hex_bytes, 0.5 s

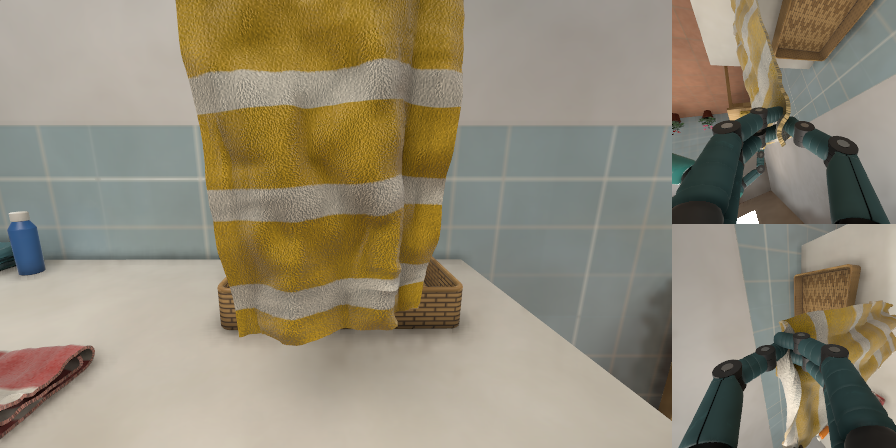R 96 -249 278, 1 56 83, 0 83 -56, 0, tips 0 -4 142, 12 -2 141, -12 9 146. L -119 -247 272, 64 65 42, -30 -29 91, 0, tips 0 7 142, 12 -6 145, -12 -8 145. Base. Head 0 12. Camera 294, 0 21 98, 100 0 0

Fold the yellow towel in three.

800800800800800800FFF800800800800800800800800800800800800800800800FFF800800800800800800800800800800800800800800
